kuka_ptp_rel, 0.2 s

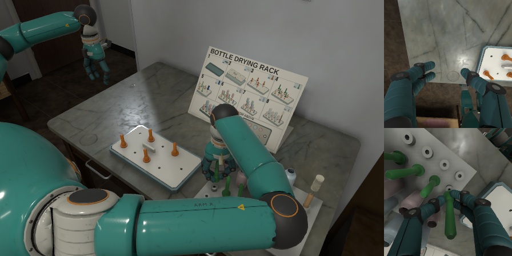R joints 88 77 -59 112 90 -88 -72, 480 -261 842, 0 1 -100, -60 80 1, 8, tips 0 -13 145, 12 12 147, -12 13 147. L joints 98 79 -52 97 -84 104 -47, 522 313 963, 0 1 -100, 0 -100 -1, 49, tips 0 33 145, 12 -33 146, -12 -33 147. Torso joints 390. Base. Camera -6 -512 1508, 61 44 -66, 60 -80 1

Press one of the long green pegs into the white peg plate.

R: PTP_REL {A1 4.29, A2 0.63, A3 2.68, A4 -0.52, A5 4.35, A6 -5.20, A7 0.32}
R: GRIP(0.0)
R: SET_thumb({thumb_x 0.0, thumb_y 1.1, thumb_z -1.3})
R: SET_index({index_x 0.0, index_y -1.0, index_z -1.3})
L: PTP_REL {A1 0.04, A2 -0.11, A3 -0.04, A4 -0.12, A5 -0.05, A6 0.04, A7 -0.02}
L: GRIP(49.5)
